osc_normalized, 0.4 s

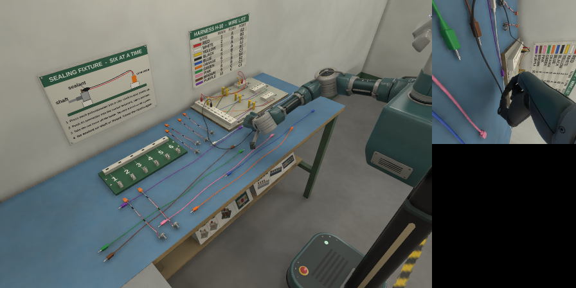R 594 11 833, 11 -69 -71, 99 16 -1, 0, tips 18 37 106, 19 57 108, 7 44 67, -10 40 59, -21 40 54. Base. Camera -23 842 1608, 56 -52 -65, -68 -73 -1

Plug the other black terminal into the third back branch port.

[0.003, 0.015, 0.610, 0.275, -0.016, -0.134, 1.00, -0.006, -0.058, 0.044, -0.011, 0.054, 0.046, 0.000, 0.000, -0.023, -0.006, 0.010, -0.018, -0.003, 0.007, -0.015, 0.000, 0.000, 0.000]
